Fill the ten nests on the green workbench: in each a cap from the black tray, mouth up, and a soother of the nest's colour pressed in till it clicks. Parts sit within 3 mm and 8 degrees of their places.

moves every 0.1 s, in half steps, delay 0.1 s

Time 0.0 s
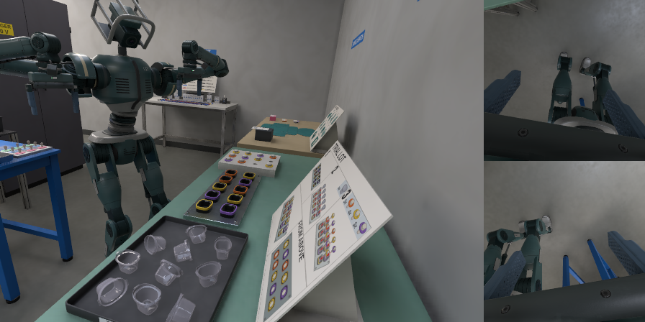C518 R348541476500600500438500422110e276503483 L442527580500600500438500421110e473492646

hold
B501499501
B503497503
B505493506
B508490509
B511487512
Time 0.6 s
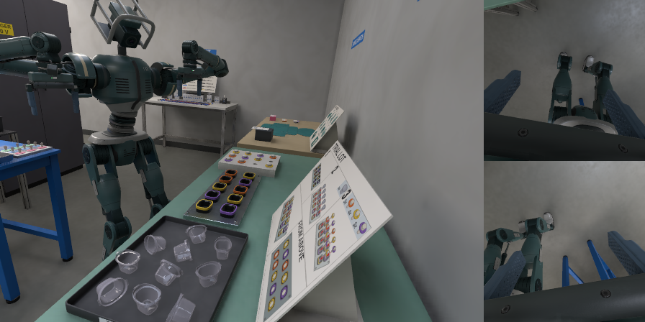C518 R349541475500600500438500421110e277503480 L442527580500600500439499421110e472492646

B514484515
B516480518
B518477521
B521475523
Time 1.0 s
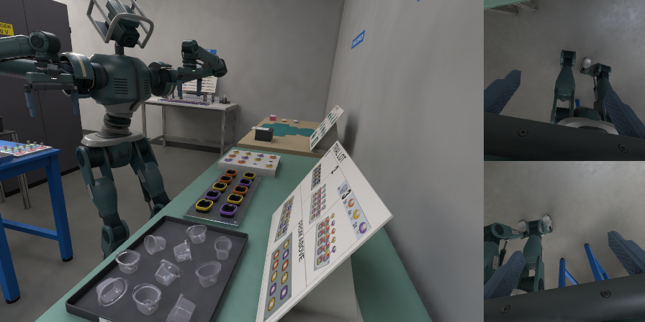C518 R355541466500600500442500419110e282503468 L443527575500600500442499418110e470492642

B523473525
B525471527
B527468530
B528466532
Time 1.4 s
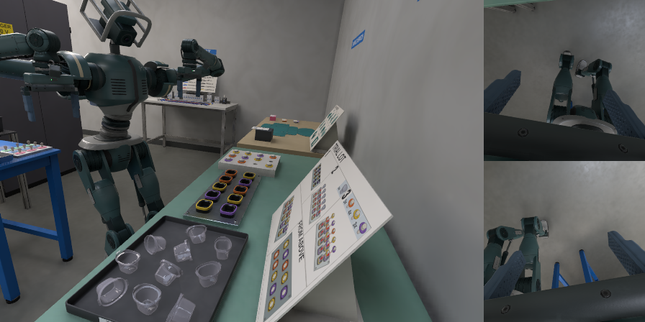C518 R364541451500600500448500415110e292503448 L445527566500600500449499414110e466492635

B530465533
B531464534
B532463535
B532462535
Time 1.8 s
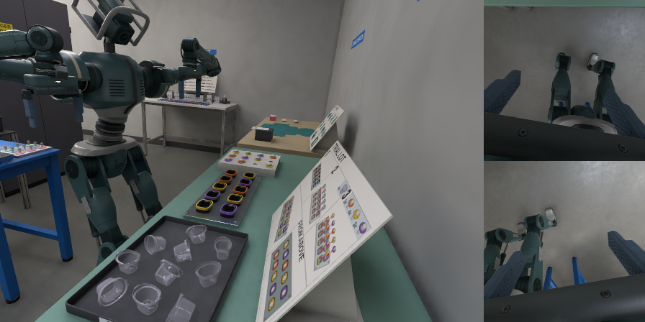C518 R379541433500600500457500410110e307503423 L447527556500600500457499410110e463492627

B533461536
B534461537
B534461537
B533461536
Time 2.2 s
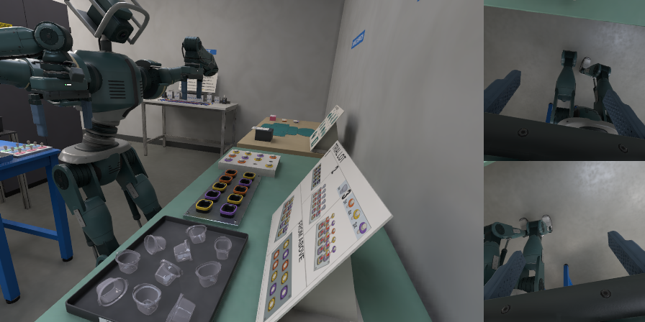C518 R397541415500600500467500406110e326503398 L452527544500600500467500406110e459492616

B532462535
B531463534
B531464534
B530466533
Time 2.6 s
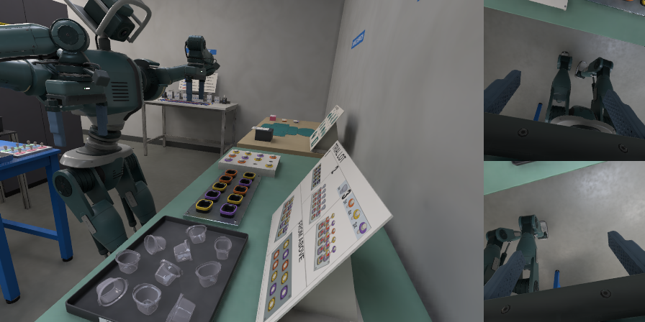C518 R417541399500600500477500403110e348503374 L458527533500600500477500403110e457492606

B528467531
B526469529
B524471527
B522473525
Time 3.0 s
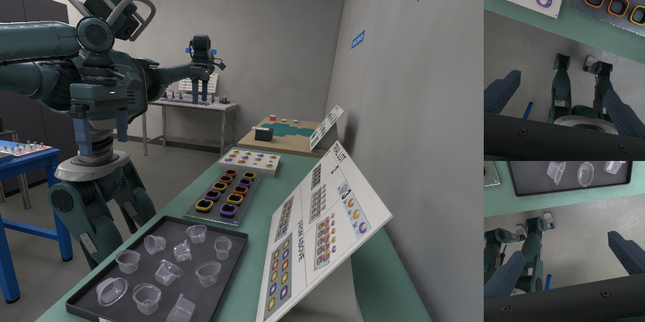C518 R435541387500600500486500401110e370503356 L464527524500600500487500401110e457492597

B520476522
B518478520
B516481517
B513484514
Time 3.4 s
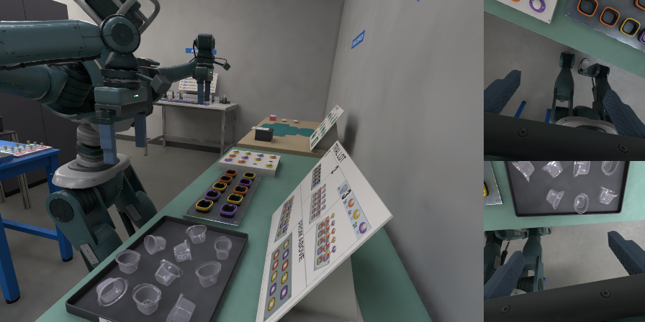C518 R450541379500600500493500400110e386503344 L468527518500600500493500400110e456492590

B510488511
B507491509
B505494506
hold
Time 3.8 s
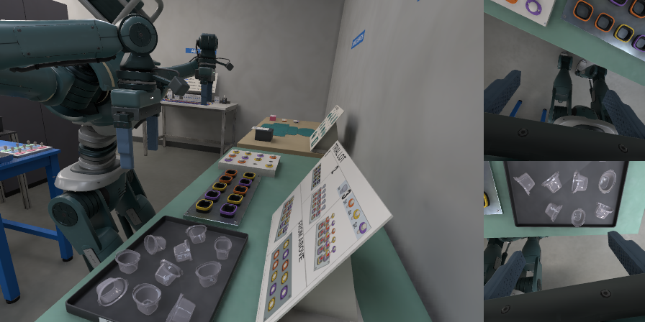C518 R457541375500600500496500400110e395503338 L471527515500600500497500400110e457492586

hold
hold
hold
hold
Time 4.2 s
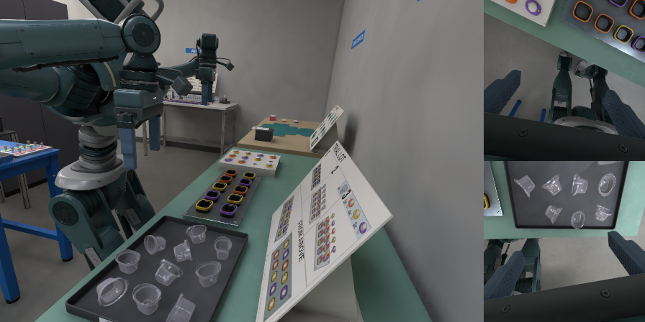C518 R458541375500600500497500400110e396503337 L472527515500600500497500400110e457492586

R496520496500504500460 L503510517500492500460
R492540492500510500460 L504522541500480500460
R486566489500516500460 L509534568500466500460
R483586486500520500460 L513544586500454500460
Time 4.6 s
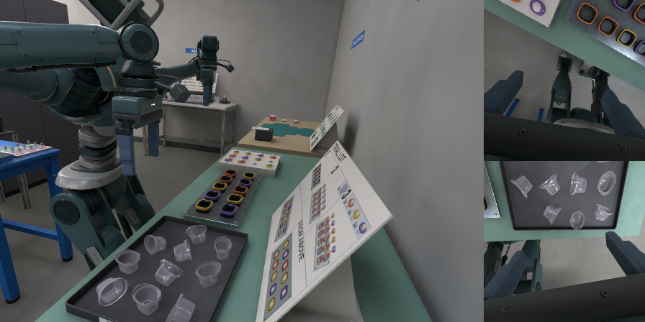C518 R458546374500600500493500400100e393501338 L472529519500600499504499400099e454494589

R482602482500524500463 L516554600501446499460
R479608479500528500500 L514558607503442500460
R479608479500528500500 L514558610501440501466
R480600483499524499500 L517556610501440499500
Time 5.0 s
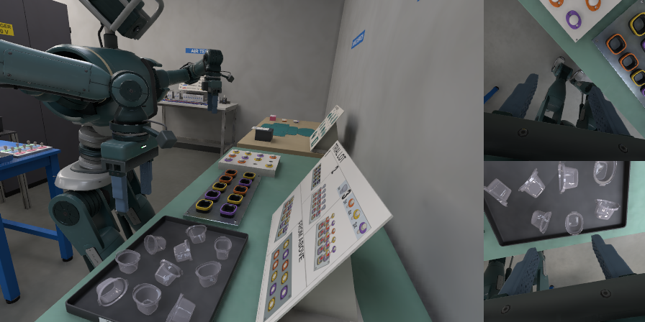C518 R454566370500600501476501403070e388495340 L475540539500600499541500409063e436505600

R484580487499518499500 L517558610501440499500
R487556490500512500500 L516558612503440500500
R494528494500506500500 L514556607503442500500
L514552599501446499500
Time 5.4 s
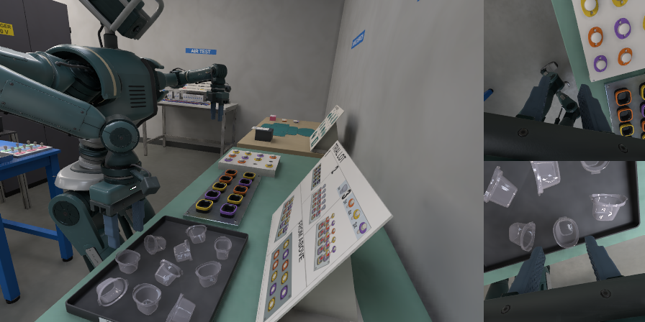C518 R451584367500600500462500408054e390495339 L478553563499600500576500435038e418511605

R500500500 L513542581501460499500
L510528558501474499500
L506514528
hold
